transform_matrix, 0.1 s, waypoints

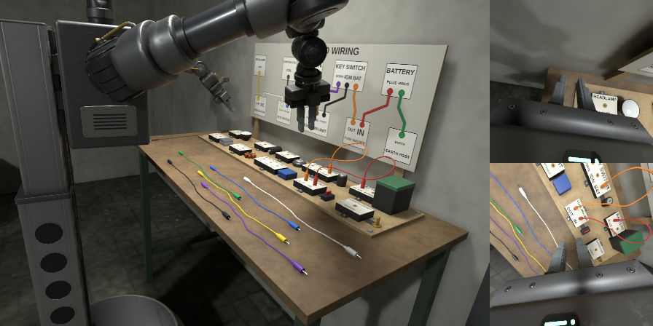R 548 -247 238, 24 17 -96, 96 -17 21, 20. L 692 603 135, 68 7 -73, 9 -100 -1, 21. Base. Camera 12 -940 415, 43 84 -33, 90 -43 6
right matrix: 0.131 0.962 0.238 0.548 0.971 -0.174 0.166 -0.247 0.201 0.209 -0.957 0.238; gripper: 0.020
left matrix: 0.730 0.089 0.677 0.692 0.061 -0.996 0.065 0.603 0.680 -0.006 -0.733 0.135; gripper: 0.021
base: 0.000 0.000 0.000

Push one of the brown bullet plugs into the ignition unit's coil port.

right matrix: 0.401 0.881 0.252 0.482 0.759 -0.474 0.446 -0.328 0.512 0.012 -0.859 0.268
left matrix: 0.702 0.205 0.682 0.712 0.150 -0.979 0.140 0.626 0.696 0.004 -0.718 0.072
